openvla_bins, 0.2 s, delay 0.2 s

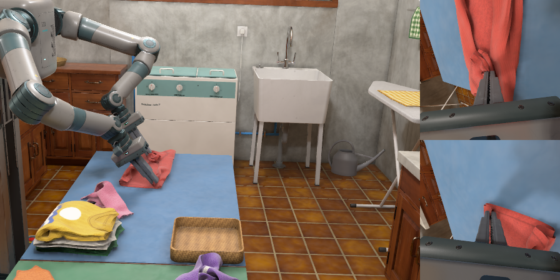R -205 147 1768, 56 74 37, -83 46 32, 4. L -263 48 2037, 53 81 25, -84 52 13, 2. Base. Camera 1476, 3 -95 -30

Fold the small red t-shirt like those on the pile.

130 127 127 128 128 128 35 128 128 128 128 128 128 27 128 128 128
